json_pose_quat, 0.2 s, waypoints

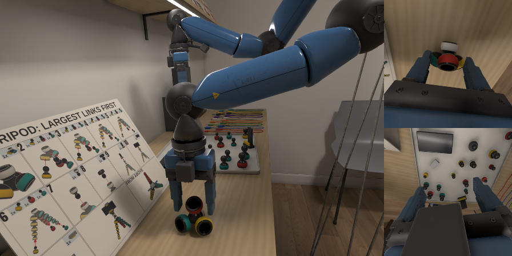R 584 -259 1084, 0 0 -100, 0 -100 0, 94. L 584 149 875, 0 0 -100, -94 33 0, 63. Base. Camera 589 592 1167, -3 -96 -26, -100 5 -8
{"right": {"position": [0.584, -0.259, 1.084], "rotation": [0.000, 1.000, 0.000, 0.001], "gripper": 0.094}, "left": {"position": [0.584, 0.149, 0.875], "rotation": [0.001, 0.578, -0.816, -0.001], "gripper": 0.063}, "base": [0.000, 0.000, 0.000]}

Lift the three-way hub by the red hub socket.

{"left": {"position": [0.583, 0.150, 0.875], "gripper": 0.023}}
